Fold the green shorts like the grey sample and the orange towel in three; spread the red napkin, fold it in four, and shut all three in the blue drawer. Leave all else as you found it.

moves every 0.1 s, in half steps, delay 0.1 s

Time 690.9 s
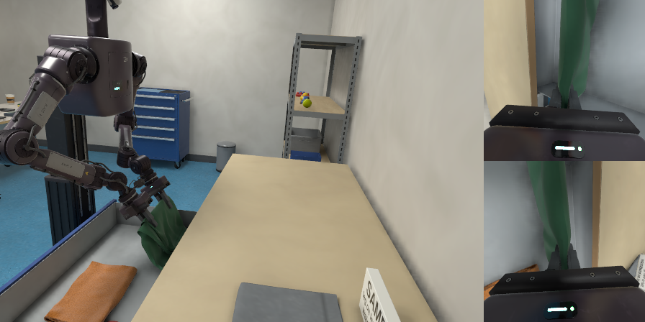C517 R428656525560580501579440488010e351567464 L434656566557580483421560512010e363584646

hold
hold
hold
hold
hold
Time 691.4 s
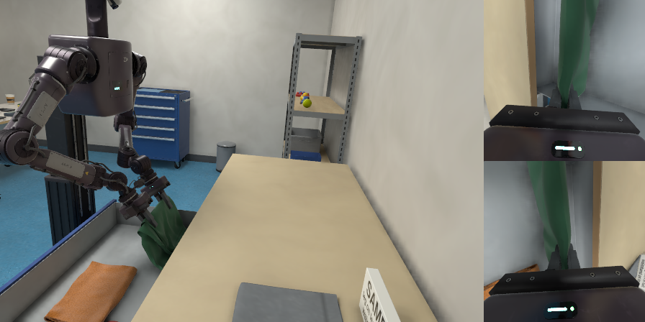C517 R428656525560580502580441488010e351567464 L434656566557580483420559512010e363584646

hold
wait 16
R486510504 L486510504
R473522505499500503500 L475520505501500502500
R466524506 L469524507
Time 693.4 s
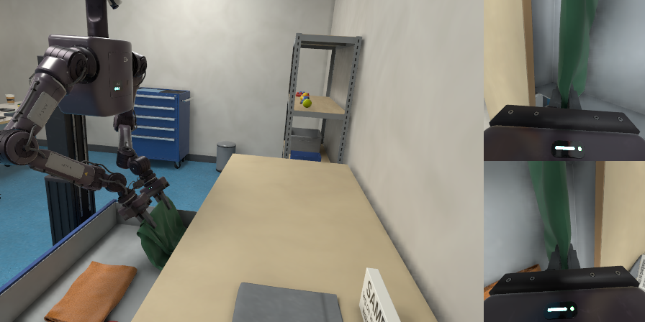C517 R427658526560580501580441488010e351567464 L432658566557580483420559512010e363584646

R469524507499500503500 L468524505500500504500
R471526506500500504500 L470526504
R471526506 L473526505501500502500
R471526506499500503500 L471528506501500502500
